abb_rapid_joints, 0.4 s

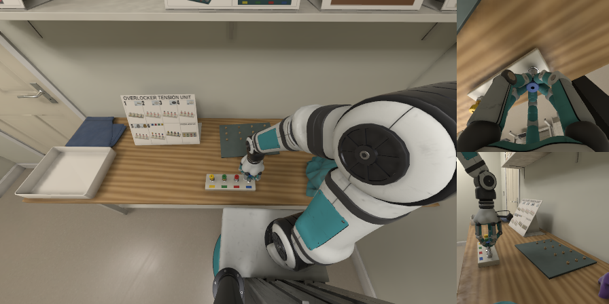R joints -19 2 144 0 33 -167, 352 99 97, 0 0 -100, -100 -10 0, 18, tips 0 -16 147, 15 -5 147, 10 13 146, -10 14 147, -16 -6 146. Torso joints 668. Camera 12 191 782, 57 3 -82, 5 -100 0
MoveAbsJ [-18.7,2.5,144.4,-0.3,33.3,-166.7], vmax, fine, tool0;
g_MoveTo 17.5;
Set_thumb [0.0,-16.3,146.7];
Set_index [15.2,-4.6,146.8];
Set_middle [9.7,13.5,146.5];
Set_ring [-10.5,13.9,146.5];
Set_little [-16.4,-5.7,145.8];
Set_torso [667.6];

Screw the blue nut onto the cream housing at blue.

MoveAbsJ [-18.4,2.7,144.6,0.5,32.7,-167.6], vmax, fine, tool0;
g_MoveTo 2.8;
Set_thumb [0.0,-5.3,140.9];
Set_index [-0.9,0.1,137.5];
Set_middle [0.7,0.6,138.2];
Set_ring [-0.9,0.9,138.0];
Set_little [-2.3,-1.8,137.6];
